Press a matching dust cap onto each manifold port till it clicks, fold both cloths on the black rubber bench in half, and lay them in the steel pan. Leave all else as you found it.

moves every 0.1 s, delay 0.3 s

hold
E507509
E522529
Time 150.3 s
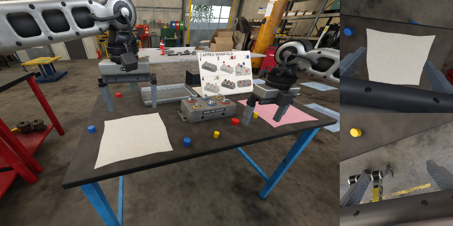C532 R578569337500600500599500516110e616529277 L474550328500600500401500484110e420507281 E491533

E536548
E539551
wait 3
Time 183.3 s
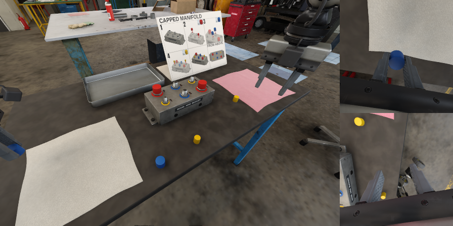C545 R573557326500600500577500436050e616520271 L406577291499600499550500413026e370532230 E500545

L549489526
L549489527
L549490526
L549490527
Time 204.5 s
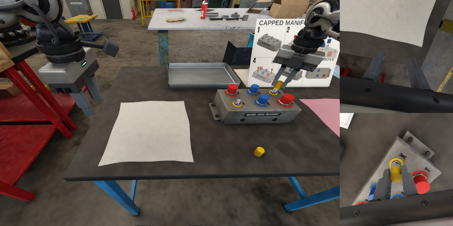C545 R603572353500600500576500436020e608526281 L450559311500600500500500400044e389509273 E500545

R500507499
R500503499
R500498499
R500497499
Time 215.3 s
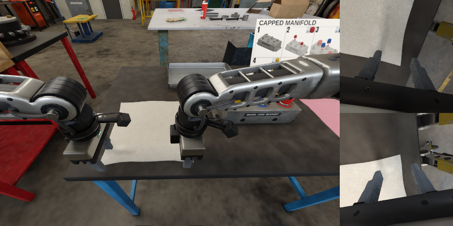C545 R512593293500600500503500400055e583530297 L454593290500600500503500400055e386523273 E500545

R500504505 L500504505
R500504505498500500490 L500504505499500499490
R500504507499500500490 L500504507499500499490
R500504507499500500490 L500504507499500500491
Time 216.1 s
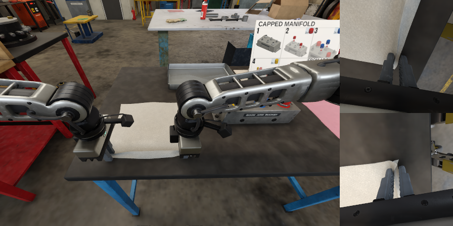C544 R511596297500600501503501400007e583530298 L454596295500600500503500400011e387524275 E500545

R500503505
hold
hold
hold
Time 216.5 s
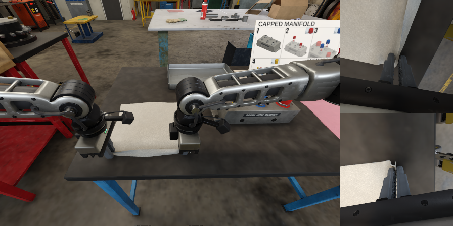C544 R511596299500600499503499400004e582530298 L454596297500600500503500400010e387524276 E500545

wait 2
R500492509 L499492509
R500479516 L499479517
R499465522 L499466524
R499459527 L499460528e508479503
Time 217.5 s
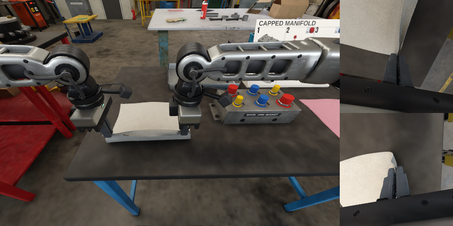C545 R511579312500600500503500400004e581522298 L453579310500600500503500400003e390516277 E500545

R499506548 L499506549
R498514543 L499513544
R498522536 L498522536
R499527529 L498527529
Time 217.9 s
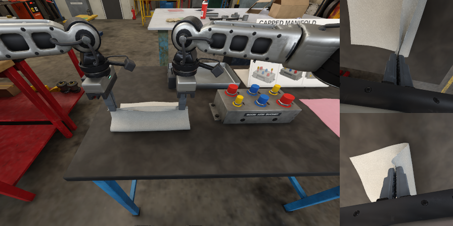C545 R510577333500600499503499400004e574522300 L453577331501600499503499400003e398516285 E500545

R500528521 L499528522
R500524515 L500524516
R499514508 L500514508
hold
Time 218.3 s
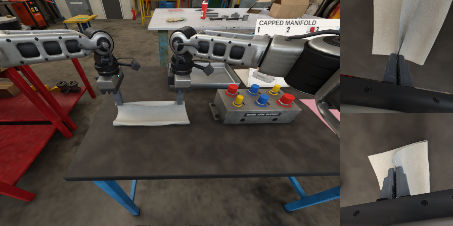C545 R510587346500600499503499400004e566528302 L453587344501600499503499400003e405522291 E500545

R500501500
hold
hold
hold
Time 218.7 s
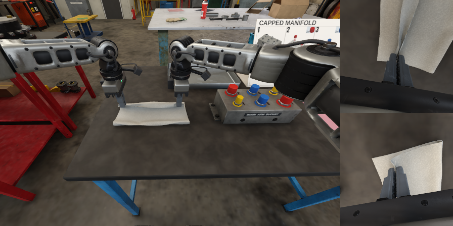C545 R509590348500600500503500400004e565530302 L453590347501600500503500400003e407524292 E500545

R500506503 L500507502e503500502
R500511506500500500512 L500512504500500500513
R499509506 L500510504
R499503505500500500523 L500503504500500500511
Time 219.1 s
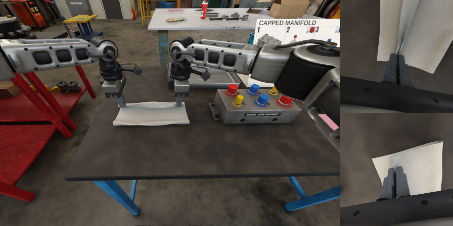C545 R510591348500600500503500400004e565531302 L453591347501600500503500400003e407524292 E500545

R500500506 L500500506
R500500509 L500500510
R500500514 L500500514
R499500517 L499500517
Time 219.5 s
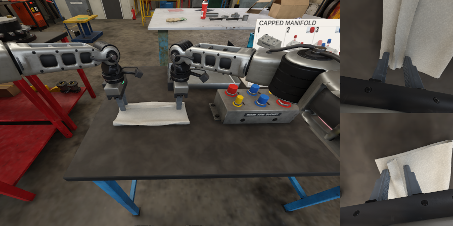C545 R509593350500600500503500400028e563532302 L453593348500600500503500400028e408525293 E500545

R499500519 L499500518
R499498518 L499498517
R500489512 L500489512
R500480504 L500480505
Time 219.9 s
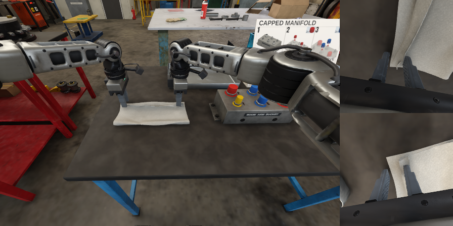C545 R509593356500600499503499400028e557533302 L452593355501600500503500400028e412526295 E500545

R500474496 L500473496
R501471489 L500471488
R508467480 L499467480
R515464473500501500500 L498464474
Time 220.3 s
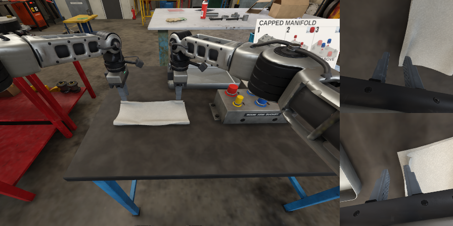C545 R509586360500600500504500400028e552529302 L452586358501600500503500400028e416523296 E500545

R523467468 L497467469
R528472465 L496472467
R531475465e547484485 L496475466499501500500e479484481
R532476465499501500500 L495476466
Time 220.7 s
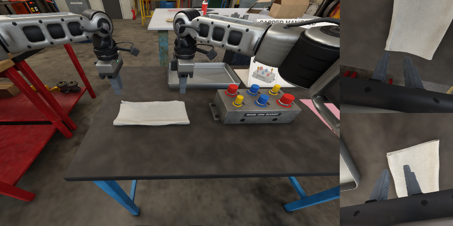C545 R515572349500600500503500400028e568521301 L451572348500600501503501400028e407516291 E500545

R534479464 L495479466
R536482464 L494482466500501500500
R537486464499501500500 L494486466
R539490464 L494490467
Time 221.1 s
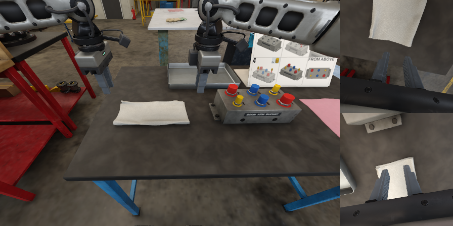C545 R528562334500600501502501400028e588516294 L449561333500600500502500400028e398510282 E500545

R540493465499501500500 L494493468499501500500
R539495467 L494495469
R531497473 L495497474
R523498480 L496498481
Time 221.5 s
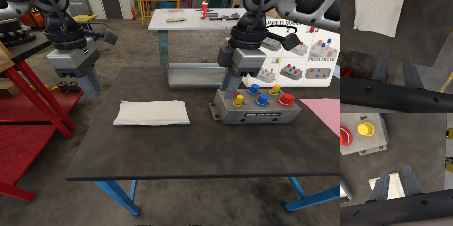C545 R543557321500600501501501400028e601515285 L447557321500600501501501400028e392509276 E500545

R513499490 L498499490
hold
R500501500
hold
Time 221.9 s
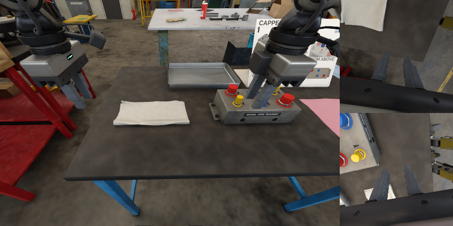C545 R555556311500600500500500400028e613517273 L445556311500600501500501400028e386510270 E500545

R500500500500501500500
hold
R500500500 B498500497
B493500490
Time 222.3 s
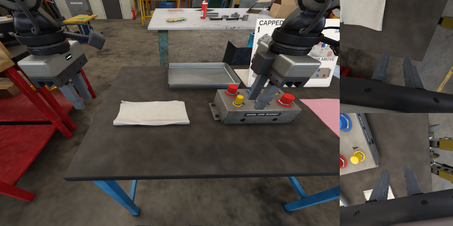C545 R555556310500600500500500400028e614517272 L445556310500600500500500400028e386510269 E500545

B486500479
B478501467
R501500498 B470501456
B463502447
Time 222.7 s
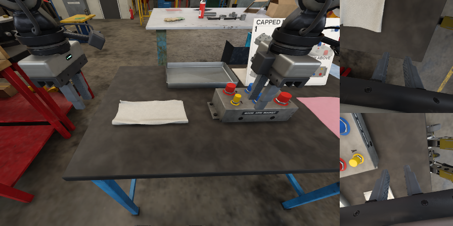C545 R555556310500600500500500400028e614517272 L445556310500600500500500400028e386510269 E500545

R501499499 L501499500 B458502439
L501500500500501500500 B453503433
B450503427
R500500499 B447504423
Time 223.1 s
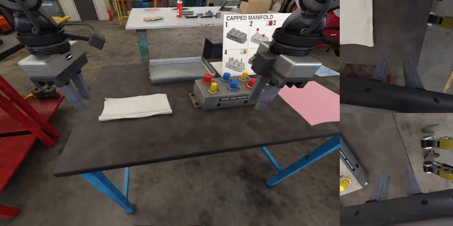C545 R555556310500600500500500400028e614517272 L445556310500600500500500400028e386510270 E500545

B446504421
B446504421
B447504422
R500500500 B448504424
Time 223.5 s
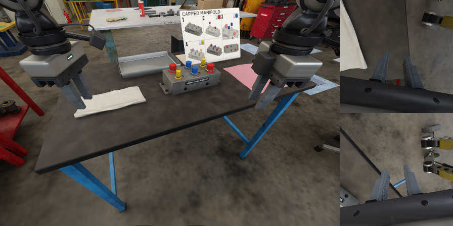C545 R555556310500600500500500400028e613517278 L445556311500600500499500400028e385510269 E500545

B451503429
B456503435
B462502443
R499500501 B468502452
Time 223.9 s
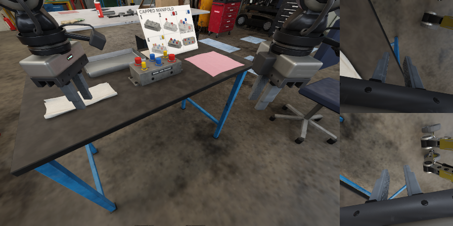C545 R555556310500600500500500400028e613517278 L445556311500600500499500400028e385510269 E500545

R499500501 B474501462
L499500500 B481500472
B489500483
R499501502 L499500501500499500500
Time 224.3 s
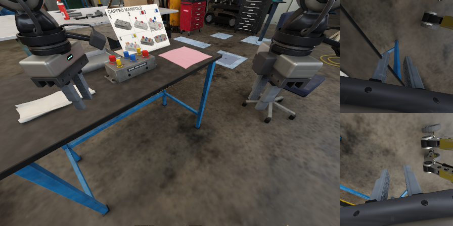C545 R555556310500600500500500400028e614517272 L445556311500600500499500400028e386510270 E500545

B506500495
R499500501 B517499490
B528499482
B538499475
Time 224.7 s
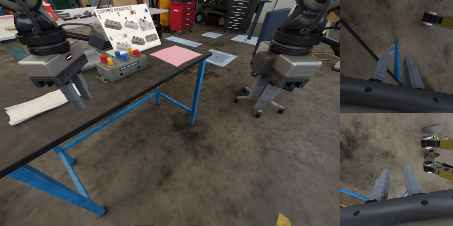C544 R555556310500600500500500400028e614517273 L445556311500600500500500400028e386510270 E500545

B547499469
B554499464
R501501500 L501501501 B560498461
B564497458
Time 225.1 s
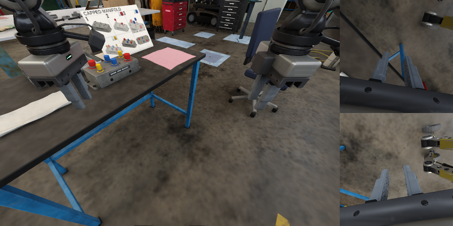C544 R555556310500600500500500400028e614517272 L445556311500600500500500400028e386510270 E500545

B567497456
B568497455
B567497455
B565497457
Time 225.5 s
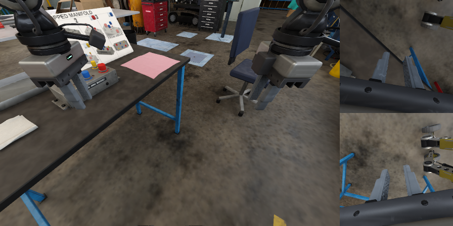C545 R555556310500600500500500400028e614517272 L445556310500600500500500400028e386510270 E500545

B561498460
B555498464
B547499468
B539499474
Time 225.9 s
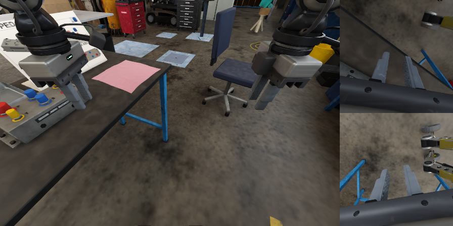C545 R555556310500600500500500400028e614517270 L445556310500600500500500400028e386510264 E500545

B530500480
B520500487
R499499500 L499499499 B509500494
B504500503
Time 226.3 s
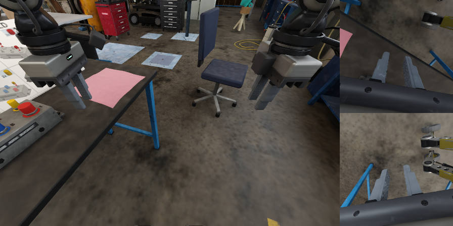C545 R555556310500600500500500400028e614517271 L445556310500600500500500400028e386510267 E500545

B507500513
B514500524
B521500535
L499501500 B527501544
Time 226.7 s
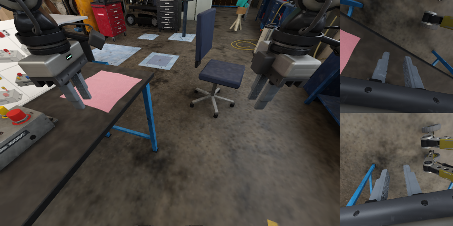C544 R555555310500600500500500400028e614517273 L445555311500600500500500400028e386510270 E500545

B533502553
R499501501 B537502561
B541502567
B544503573
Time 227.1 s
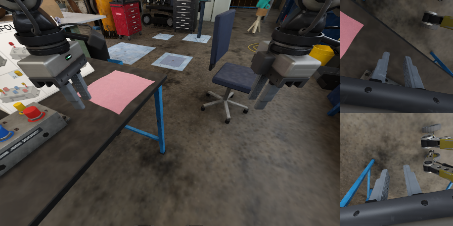C544 R555556310500600500500500400028e615517268 L445556310500600500500500400028e387510270 E500545

B547504577
B548504580
R499499500500499500500 L499500500 B548503580
B548503580
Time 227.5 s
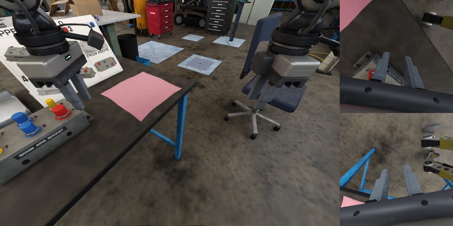C545 R555556310500600500500500400028e615517266 L445556310500600500500500400028e387510270 E500545

B547504578
B545504575
B542503570
B538502564
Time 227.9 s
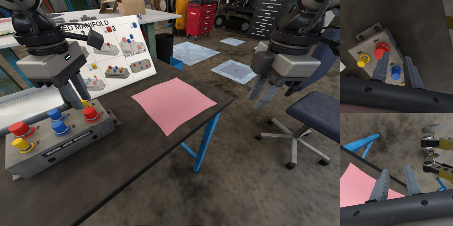C545 R555556310500600500501500400028e615517266 L445556310500600500500500400028e387510270 E500545

B533502556
B528501548
R500500499 B523501539
L501500500 B517500529
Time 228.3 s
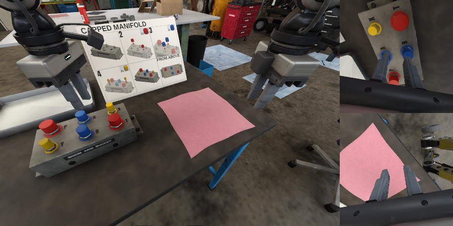C545 R555556310500600500501500400028e615517268 L445556310500600500500500400028e387510270 E500545

R501500499 L501500500 B511500518
R501500499500501500500
L501499499
hold
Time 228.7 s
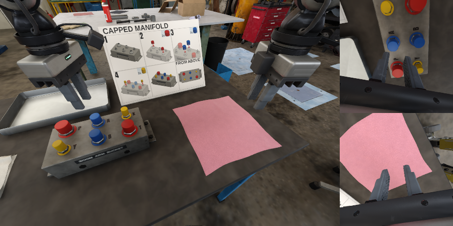C545 R555556310500600500501500400028e614517271 L445556310500600500500500400028e386510269 E500545

hold
R500500500
hold
hold
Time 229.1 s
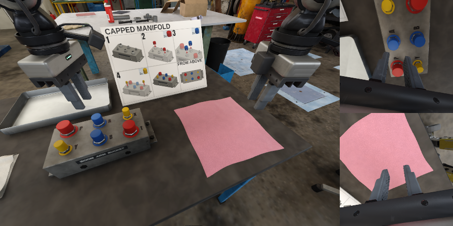C545 R555556310500600500500500400028e614517272 L445556310500600500500500400028e386510270 E500545

R508508498500497500527 L503511499500499500527
R518516495500494500500 L508521497500498500500
R528524492500492500500 L524519492500496500500
R533528491501490500500 L540510488500495500500
R537531490500489500500 L548504485500495500500
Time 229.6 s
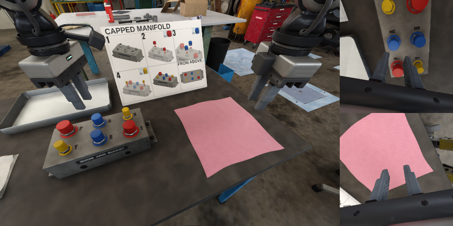C545 R556557310500600500501500400029e615518271 L446557310500600500501500400031e386511270 E500545

R537532490500489500500 L549501484500495500500e532485525
R536531490500489500500 L549500484500495500500e536483524
R534529490500490499500 L550500484500495500500
R528524492500492499500 L550500484500495499500
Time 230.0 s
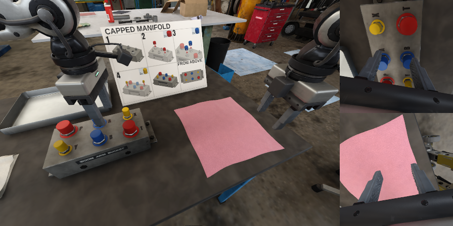C545 R572570306500600500517500402055e625527255 L462563305500600500508500400055e397507280 E500545

R520518495500494500500 L549500484500496499500
R511509497 L548503484500496499500
R503503499500499500500 L548508485500495500500
L546514486500495500500e548496512
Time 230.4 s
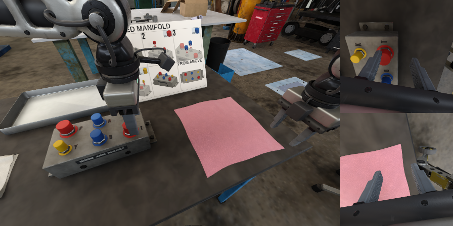C545 R585581302500600500531500405055e628530244 L484563298500600500516500401055e415502290 E500545

L545519486500495499500
L543523486500495499500
L542525486500495499500
L542526487500496499500
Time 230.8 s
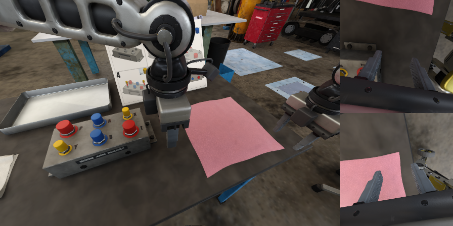C545 R586583301500600500533500405055e629530243 L504567291499600500523500403055e436501296 E500545

L541525487500496500500
L533520489500497500500
L524514492500497499500
L512507497
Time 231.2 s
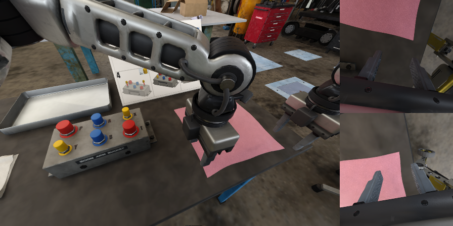C545 R586583301500600500532500405055e629530243 L522578285500600500529500404055e456506297 E500545

hold
L500500500
hold
R500501500 L500501500
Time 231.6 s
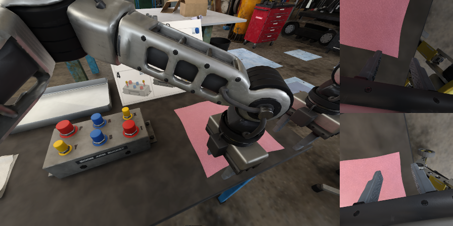C545 R586583301500600500532500405055e629530243 L531583282500600499533500406055e463508297 E500545

R500510501500501500500 L499510502500501500500
R499519501 L499519504
R498522502500501500500 L499522504500501500500
R498521501 L500521502
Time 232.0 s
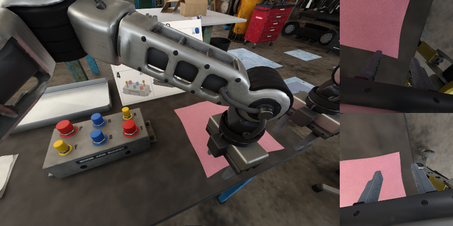C545 R586583301500600500532500405055e629530243 L531583282500600500533500405055e463508297 E500545

R499519500 L500519501500501500500
R500516501500500500489 L500516501500501500489
R499510503 L499510503
R498504504500500500478 L498503505500500500486
